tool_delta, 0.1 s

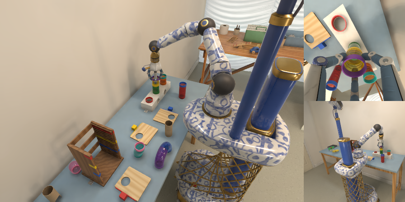R -10 729 1086, -2 100 -1, -3 1 100, 43, tips 0 -29 145, 24 14 144, -26 17 145. Base. Camera 903, -3 65 76, 100 5 0

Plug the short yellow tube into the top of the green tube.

R499501498501500500485t500531485i465480478m537477476 B500500500
